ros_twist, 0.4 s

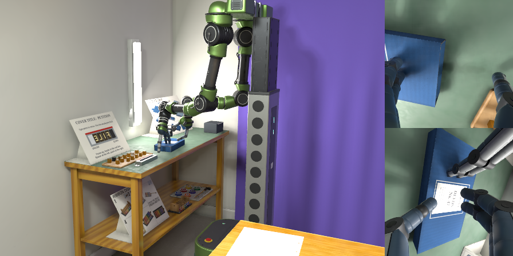R 450 -21 79, 53 24 -81, 74 34 58, 34, tips 0 -26 146, 12 25 147, -12 25 147. L 471 100 39, 3 -13 -99, -10 99 -13, 126, tips 0 75 146, 12 -74 146, -12 -74 147. Base. Camera -692 2249 618, 40 -90 -19, -91 -41 1

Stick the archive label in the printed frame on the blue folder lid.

right_twist: {linear: {x: 0.014, y: 0.002, z: -0.030}, angular: {x: 0.00, y: 0.02, z: -0.02}}
right_gripper: {position: 0.035}
right_thumb: {thumb_x: 0.000, thumb_y: 0.000, thumb_z: 0.000}
right_index: {index_x: 0.000, index_y: 0.000, index_z: 0.000}
right_middle: {middle_x: 0.000, middle_y: 0.000, middle_z: 0.000}
left_twist: {linear: {x: 0.000, y: 0.000, z: 0.000}, angular: {x: 0.00, y: 0.00, z: 0.00}}
left_gripper: {position: 0.117}
left_thumb: {thumb_x: 0.000, thumb_y: 0.000, thumb_z: 0.000}
left_index: {index_x: 0.000, index_y: 0.000, index_z: 0.000}
left_middle: {middle_x: 0.000, middle_y: 0.000, middle_z: 0.000}
cmd_vel: {linear: {x: 0.000, y: 0.000}, angular: {z: 0.000}}
